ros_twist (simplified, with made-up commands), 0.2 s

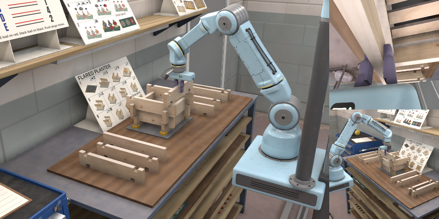R 564 -78 211, 0 0 -100, 100 0 0, 16. Base. Camera -175 1385 795, 45 -81 -39, -88 -48 0

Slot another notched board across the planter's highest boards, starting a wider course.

twist: {linear: {x: -0.001, y: -0.001, z: -0.044}, angular: {x: 0.00, y: 0.00, z: 0.00}}
gripper: {position: 0.000}
cmd_vel: {linear: {x: 0.000, y: 0.000}, angular: {z: 0.00}}
